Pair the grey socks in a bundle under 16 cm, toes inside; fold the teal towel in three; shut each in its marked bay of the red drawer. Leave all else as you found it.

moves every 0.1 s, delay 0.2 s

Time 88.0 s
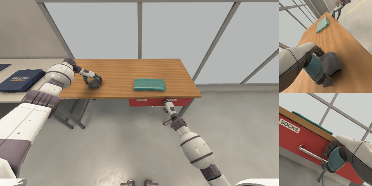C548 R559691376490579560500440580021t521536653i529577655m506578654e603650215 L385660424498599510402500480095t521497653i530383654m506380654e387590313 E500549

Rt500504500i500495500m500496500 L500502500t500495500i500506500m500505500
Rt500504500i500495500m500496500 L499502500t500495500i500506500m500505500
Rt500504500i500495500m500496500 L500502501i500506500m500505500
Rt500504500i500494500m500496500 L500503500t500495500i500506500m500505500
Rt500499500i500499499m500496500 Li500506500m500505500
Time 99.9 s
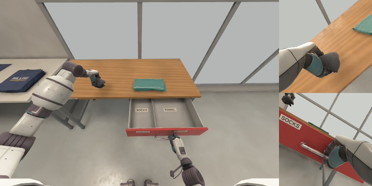C548 R560696300490579560501440580000t520553651i531566654m505561653e575629142 L408640401500600501491501400000t521455653i529431654m505439654e365613272 E500549

R496495488 L503499495500493500500t503480493i500513495
L501499498500497500500t502482494i500512496m501506497
R497495497
Lt503481494
Lt503477492i499515494m501508496
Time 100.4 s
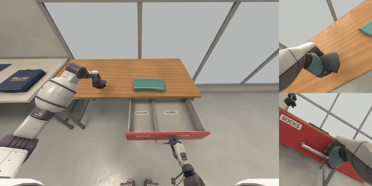C548 R560696296490579560500440580000t520553651i530566654m505561653e572626139 L409640399500600500500500400000t521455653i530431655m505439655e366615271 E500549

Lt504473489i499517492m502509495
Rt507530486m501494497 Lt504470487i498520491m502510494
L499500498t505466485i498521490m502511493
Lt505463484i498524489m501513493
hold
L499499499i499524489
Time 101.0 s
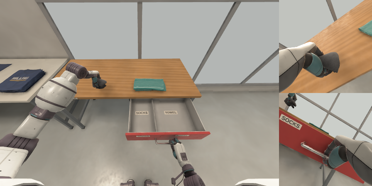C548 R560696296490579560500440580000t520553651i530566654m505561653e572626138 L409640399500600500500500400000t522455653i528431654m508439655e366615271 E500549

Lt502465484i494522490
Lt501471488i494517492m495511494
Lt500477492i494513495m495509495
Lt499481493i492509496m497508496
Lt502483494
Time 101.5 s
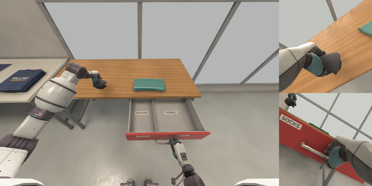C548 R560696296490579560500440580000t520553651i530566654m505561653e572626138 L409640399500600500500500400000t523454653i534433654m507438655e366615271 E500549

Lm501506497
Lt502479493i499514495m501508496
Lt502482494i499511496m501506497
R499500500500500500500
Li498511496
R499498499t507529486i499476488m501492495
Rt507528487
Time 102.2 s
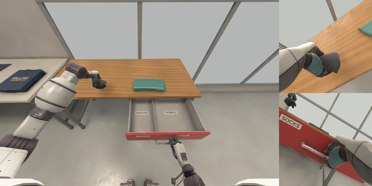C548 R560697296490579560501440580000t521554651i530565653m505560653e572626139 L409640399500600500500500400000t522455653i531432655m506439655e366615271 E500549

R500500500
Rm502493496
Rt505529486i499477489
Rt505528485i500478489
R500500500t504527485
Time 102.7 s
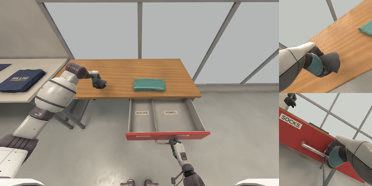C548 R560697297490579560501440580000t521554651i530565653m506560652e572626139 L409640399500600500500500400000t522455653i530431655m507439655e367615271 E500549

Ri500479489m500494496
Rt505526485i503480490
Rt505526485m499495497
Rt504522487i505482491m500496498 Lm500507497
Rt501507495i504496498m499500500 L506500497t502478492i499514494m500508496
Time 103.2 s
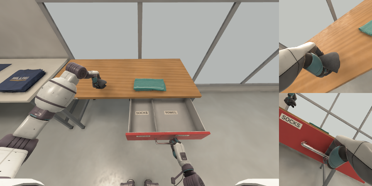C548 R560697297490579560500440580000t519554650i525565653m505559651e572626139 L409640399500600500500500400000t522455653i530431655m507439655e367615271 E500549

Rt498494499i501506502m499503501 L515500492t503474490i499517493m500509495
Rt497493500i492509502m499504501 L527501486t503472489i499518492m501510495
Rt498493500i496508502m499504501 L537502482t502479493i500513495m501507497
Rt499490502i499507501m500509502 L544503479t502483494i500511496m501506497
Rt501488503i501509501m499514502 L547503478
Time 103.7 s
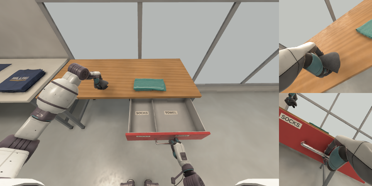C548 R560697297490579560500440580000t518549648i528570654m503562652e572626139 L418641395500600500500500400000t521455653i529432654m506439654e369618270 E500549

R499494497t502486504i502511501m501516502 L548503477499500500500
R498485492t502488502i502510500m501513501 L548503477
R499481489501500500500t502494502i501505500m502511501 L548502477t502482494
R500483489i500501500 L548502477
R501480492502500499500t501501501i500499500m501501500 L548503477
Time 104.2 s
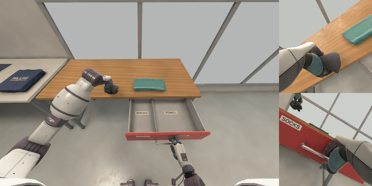C548 R559693294490579560500440580029t520533652i530584655m504581654e573623136 L442642383500600500500500400000t521455653i530432655m506439655e378626270 E500549

R501471495505501498500 L548503477e523513506
R499462500508502497500 L548503477e525513507
R496455506511503497500i500499500 L547503477e528514507
R496454517511503496500 L547503477e530514506
R497457527509503496500t501501501m501499500 L548503477e531513506
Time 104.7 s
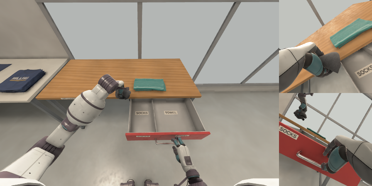C548 R559677292494574567500433574030t521533653i530583655m505583654e562618130 L468644371500600500500500400000t521455653i530432655m506439655e391634273 E500549

R499466539504502498500 L547507478
R500477547498501499500t500501500 L545513480
R501483552495501499500 L539520482499500500500
R501487554493501500500 L533527485
R499489555492500500500 L524533488e513511488
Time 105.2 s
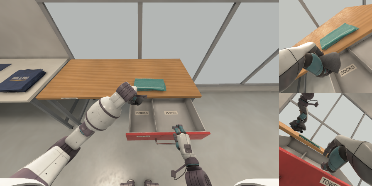C548 R559658314500570571500429570028t521534653i530583655m506582654e578630145 L494649358500600500500500400000t521455653i530432655m506439655e407642273 E500549

R497489555491499499500t500499500m500501500 L517535492e507508487
R497490554490498499500t500496500i500504500m500504500 L510536495t502480493i499513495m501507496e502507485
R497491553490498499500t500492500i500507500m500508500e544512583 L506536497t503476491i499515494m501508496e500507485
R497492552489497499500t500490500i500510500m500510500e517517576 L502535499t503471489i499518492m501510495e498506486
R495491552489497499500e505516574 L500534499t504468487i499521491m501511494e497505487
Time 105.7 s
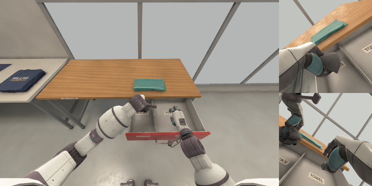C548 R558654339500580560498440580032t521532653i530584655m506584654e610641187 L503666354499600499500499400000t521455653i530432655m506439654e411646267 E500549

R494491553489497499500e509507579 L499533500t505463483i499524489m501513493e497503488
R495491554489497499500e513499582 L499535501e498504488
R496492555488497499500 L500536501e499504489
R496493555488497499500 L500536500e500504489
R495491555489497500500 L500531500e500503491
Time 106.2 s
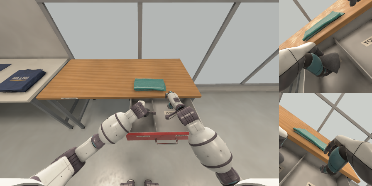C548 R555651370499592540492460591050t521523653i530593655m506593654e614644229 L503687354499600499500499400000t522454653i531432654m508439655e411648261 E500549

R494491555489497500500 L499526499e501503492
R495491555489497499500 L499517499e500502495
R495492556489497499500 L500507500
R495493555489497500500
R494493555489497500500
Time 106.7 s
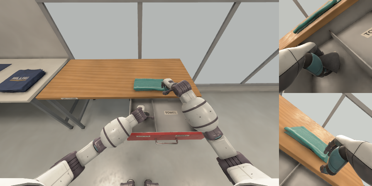C548 R553647399500598520486481597050t521523653i530593655m506593654e610636268 L503698354499600499500499400000t522454653i531432654m508439655e411650258 E500549

R495492555489497499500
R495493555490497499500 L500500500500499499500
R495497552490498499500
R495504548491498499500
R496510535494498499500
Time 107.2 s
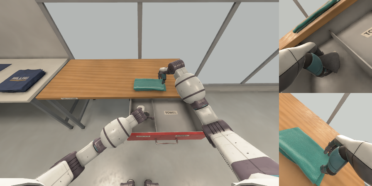C548 R550644425501600500481500598050t521523653i530593655m506593654e596620301 L503698354500600500500500400000t522454653i531432654m508439655e411650257 E500549

R498517517
R500517503 Lt503469487i498518492m499508495
R501509499 Lt501494497i499498499m498488500
Lt499524501i499479501m498470502
Lt500535501i500473500m500466501
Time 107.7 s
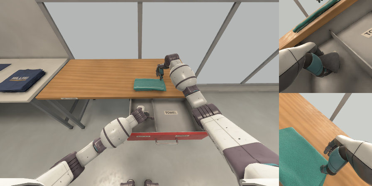C548 R549650436502600492478508597050t521523653i530593655m506593654e589614309 L503698354500600499500499400000t522454653i530431655m507438655e411650257 E500549

L499501500500500501500t500538500i500470499m500475499
Lt500520499i500479499m500483498
L500500500500500500500t500505499i500491500m500491499
Lt500498500
L500500500i500502500
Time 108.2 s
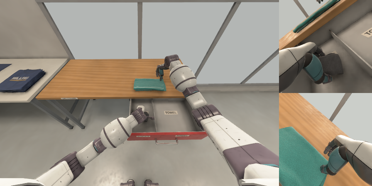C548 R549650436502600493479507597050t521523653i530593655m506593654e589615309 L503698354500600500500500400074t521490653i529395654m506398654e411650257 E500549

hold
Lt500499500
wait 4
L501500501
hold
hold
hold
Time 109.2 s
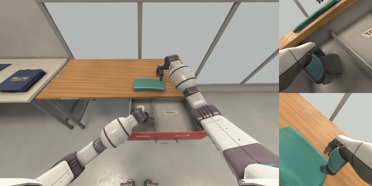C548 R549650436502600493479507597050t521523653i530593655m506593654e589615309 L503698354500600500500500400070t521488653i529397654m506397654e412650258 E500549

L500490500
L500479500
R500500500 L500466500
L500457500e498494513
L500451503e498492519
L500450507
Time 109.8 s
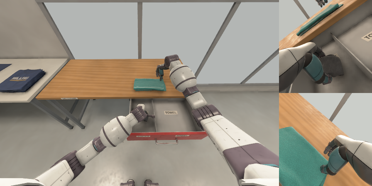C548 R549650436502600493479507597050t521523653i530593655m506593654e589615309 L503685354500600500501500400070t521488653i529397654m506397654e411649260 E500549

L499454517499502501500
L498459529499503501500t500498500i500502500m500502500
L497469541498504500500t500494500i500505500m500505500
L496479548498504500500i500505500e506482537
L496485551499504500500t500495500i500505500m500505500e505481537
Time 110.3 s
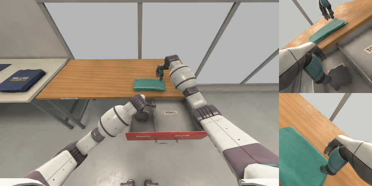C548 R549650436502600493479507597050t521523653i530593655m506593654e589615309 L502663366500600499497499400067t521486653i529399654m506399654e413643275 E500549

L495486552499504500500t500496500i500505500m500505500e506481534
L496487551499504500500t500496500i500505500m500505500e508481532
L496486551499504500500t500496500e509479532
L496487552500504499500m500501500e510478531
L495487552500504499500t500489499i500507499m500503499
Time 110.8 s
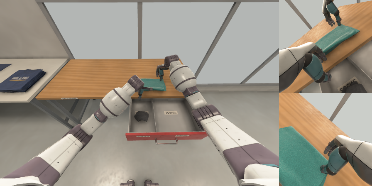C548 R549650436502600493479507597050t521523653i530593655m506593654e589615309 L500655393499600495489495401052t522479653i529406654m506406654e418632294 E500549

L496487552500504500500t500499500i501500500m500500501
L496487551500504500500m500500501
L496488551500504500500
L496489550500504500500i500499500
L496494547500503500500m500500499
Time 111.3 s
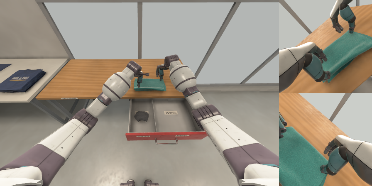C548 R549650436502600493479507597050t521523653i530593655m506593654e589615309 L498649418498600493482493402048t522476653i530408654m506407655e426618311 E500549

L496501541500503500500
L498511525
L499516510
L499513501
L499505499
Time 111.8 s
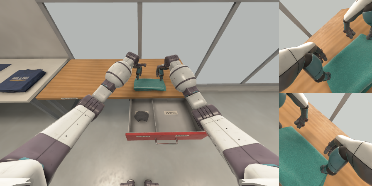C548 R549651436502600493479507597050t521523653i530593655m506593654e589615308 L496651437498600491477491403049t521477653i530407654m506407654e434609319 E500549

hold
hold
hold
hold
R500504500 L500504500
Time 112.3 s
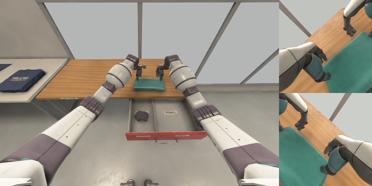C548 R549650436502600493479507597050t521523653i530593655m506593654e589615309 L496652437498600492477492403049t521477653i530407654m506407654e434610319 E500549

R501512501 L500510498500500499500
R502519502499501500500 L500516497
R502521503 L500518497
R501516502 L501513499
R501509500 L500508499
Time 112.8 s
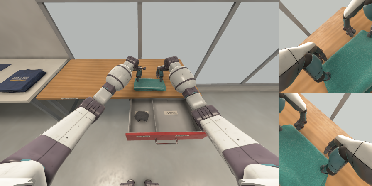C548 R550657437502600492479508598050t521523653i530593655m506593654e588616308 L496658436499600492477492403049t521477653i530407654m506407654e434612317 E500549

R501504500 L500504499
L500504499
R500503500
R500503500 L500504500i500499501
Rt500504500i500495500m500497500 Lt500497500i500502500m500503500
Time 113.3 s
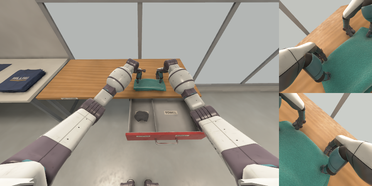C548 R550660437502600492479508598049t521523653i530593655m506593654e587616308 L496660436499600492477492403049t521477653i530407654m506407654e434613317 E500549

R500503500t500506500i500494500m500495500 Lt500496500i500504500m500504500
Ri500494500 Li500505500
Ri500494500m500495500 Lt500496500m500504500
Rt500505500i500494500m500495500 Lt500496500i500504500m500504500
R501503501i500493500m500495500 Li500505500
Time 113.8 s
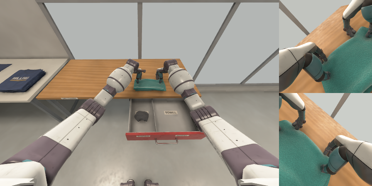C548 R550660437502600492479508598041t521526653i530587655m506588654e587617308 L497660436499600493477493403043t521474653i530411655m506411654e434614317 E500549

Rt500505500i500493500m500495500 Lt500496500i500505500m500504500
Rt501501500i500493500m500495500 Lt500496500i500505500m500504500
Ri500493500m500495500 Lt500495500i500505500m500504501
Ri500493499m500495500 Lt500495500i500505500m500504500
R500504501i500492499m500495500 L499504501t500495500i500505500m500504500
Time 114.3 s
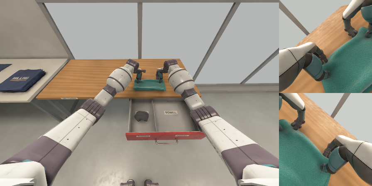C548 R550660437502600492479508598032t521527654i530578655m506581655e587616309 L497660436499600493477493403034t521471653i530416655m506416654e434614317 E500549

Rt500501500i500493499m500495500 Lt500495500i500506500m500505500
Ri500494500m500495500 Lt500494500i500506500m500505500
Ri500495500m500495500 Lt500494500i499506500m500505500
Ri500494500m500495500 Lt500494500i499506500m500505500
Ri499493500m500495500 Lt500493499i500507499m500505500
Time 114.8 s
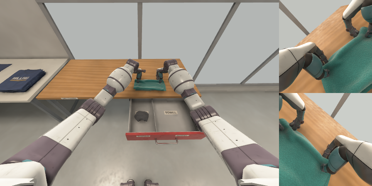C548 R550660437502600492479508598023t521527654i530569655m506573655e587616309 L497660436499600492477492403022t521465654i530424655m506423655e434613317 E500549

Ri499493499m500495500 L499504500t500492499i500508499m500505500
R501503500m500494500 Lt500497499i500508499m500506499
Ri500495499m500494500 Li500505499m500506499
Rm500494500 Li500501499m500506499
Rt501513498i500492497m500497498 L499503500m500506499
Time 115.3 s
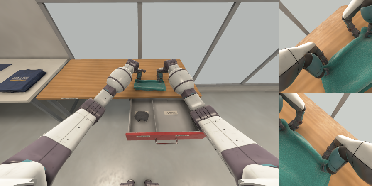C548 R550660437502600492479508598017t521527654i530564655m506565655e587617308 L497660436499600492477492403014t521464654i530430655m506429655e434613317 E500549

R501504500t502528494i499484494m500494496 L499503500m500506500
Rt504540488i498476489m501490493 L499504500m500502499
Rt504541486i498475488m501490494 Lt501483496i499510497m500505497
R501504501t504537486m501489494 Lt503470490i499519493m501510494
Rt504537486i498477488 Lt505461484i499525489m501514493
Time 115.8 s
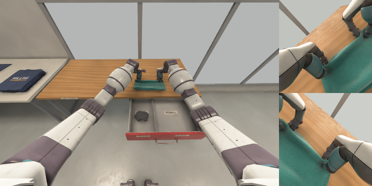C548 R550660437502600492480508598004t522535653i530559654m507561653e587617308 L497660436499600492477492403012t521463653i530430655m506431655e434613317 E500549

Rt504538486m500488495
Lt504464485
Rt504538486m502488494
Rt504538486 Lt506464485i503522490m501513493
Li503523490m501514493
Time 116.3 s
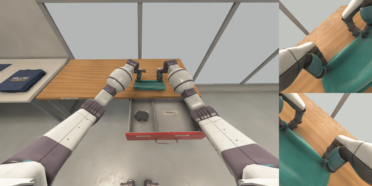C548 R549660437502600492479508598003t522537653i530560654m505559654e587617308 L497660436499600492477492403005t520458653i525433653m506433655e434613317 E500549

Rt503539485
Lt503463485
R501503499 L500502500t502462484m501513494
R501495497 L500494497
R501484493 L500483493i495523490
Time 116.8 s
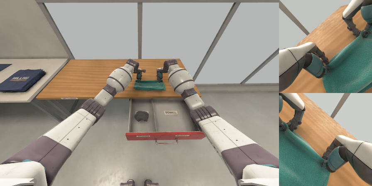C548 R550660437502600492479508598003t523536653i530560654m510560654e587616308 L497660436499600492477492403004t524458653i533434654m505434654e434613317 E500549

R500468489 L499469489t502462484m502513494
R500457485 L499458485i495524489m502513494
R500453479 L499455478t502460483m502513493
R500456473 L500457473i496524488m502514493
R500460468 L499461468
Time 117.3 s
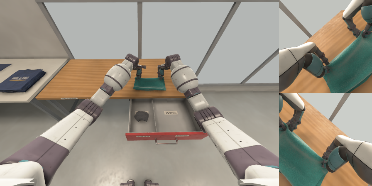C548 R550643430502600493480507598002t523537653i530560654m510560654e593616306 L497643429499600493477493403003t524459654i532435655m504436654e429613316 E500549

R500463464 L499464464i497525488
R501468463 L499468462e484502495
R501472465 L499472465e486500496
R500479472 L499480472t504460483
R500486481 L499487481i499526488
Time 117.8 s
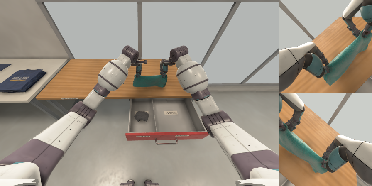C548 R550624412502600494480507598002t523537653i530560654m510560654e602618300 L497624411499600494477494403003t523459654i530435655m504437655e421615312 E500549

R501494491 L499495491
Lt504459483m503514493
hold
hold
R500500500 Lt503459482i499527487m500515492
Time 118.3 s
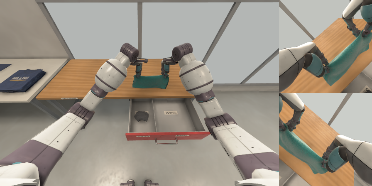C548 R550620407502600492480508598002t523537653i530560654m510560654e604618298 L497621406499600493477493403003t523458654i530435655m507436655e419615311 E500549

hold
hold
R508501494 L508501494t504458482
R518501487 L517501487501500500500
R529501478501499501500 L528502479m504514493
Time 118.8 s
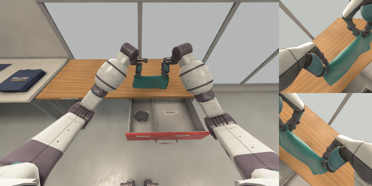C548 R552620405502600492480508598002t523537653i530560654m510560654e605618297 L499621404499600492477493403002t522459654i529435655m503437655e420615311 E500549

R537501472502499501500 L535501473501500500500i499528487
R542502468 L541501469501500500500e517507498
R543502467501500500500 L542502467502500501500e509499504
R543502466501500500500 L542502467t504457481e509495506
R543502466501499501500 L541503467501500500500e506489511
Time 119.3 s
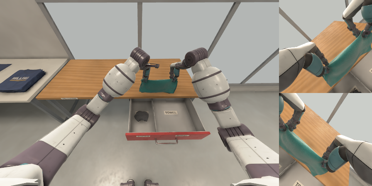C548 R569620392501600495479505598002t523537653i530560654m510560654e619621281 L516621391499600496477496403002t522459654i529436655m503438655e426619311 E500549

R544501466501499501500 L543502468e504481516
R544503466501499500500 L542502468501500500500e506479517
R542504466501500500500 L540504467501500500500e512485513
R538508465501500501500 L536508465e518498505
R529514464 L528515464500500499500e517510496
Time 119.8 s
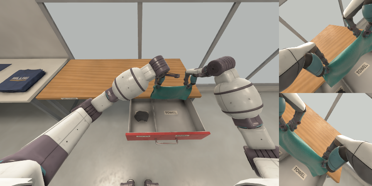C548 R593622372500600499478501598002t524537653i530561654m510560654e636620257 L540623372499600499478499403002t522459654i529436655m503438655e431611318 E500549

R520519464 L519519465e511515490
R511523466 L509524466500500500500e503517486
R504526468 L503526469e498518485
R501528470 L500529470e495518484
R500528470 L500529471e495518484
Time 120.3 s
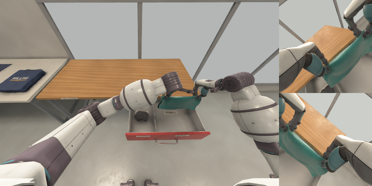C548 R601634354499600499478501598002t524537653i530561654m510560654e641621232 L548634354500600500478500402002t522459654i529436655m503438655e435618312 E500549

R501527471 L500527471e495516484
R501528470500499499500 L499528470e495516483
R500528470 L499527470e495516483
R500528470500500500500 L500528470e495516482
R500528470 L500528470e496515482
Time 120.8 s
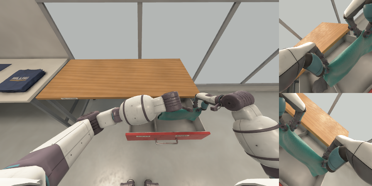C548 R601649338500600500478500597002t524537653i530561654m510560654e638625210 L548649338500600500478500403002t522459654i529436655m503438655e432627303 E500549

R500528471 L500527471e495514483
R501529473 L499529472e495514483
R500529478 L499530478e495512484
R500527495 L500528496e495507490
R501526514 L500525514e496501497
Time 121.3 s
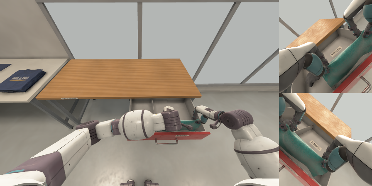C548 R601663325500600500478500598002t524537653i530561654m510560654e631627191 L548664325499600500478500403002t522459654i529436655m503438655e430635294 E500549

R501524525 L500524525e496498501
R501523527 L500523528e497498502
R501522526 L499522528e498498502
R500521525 L499521527e499498502
R500521526 L499520527e500497503
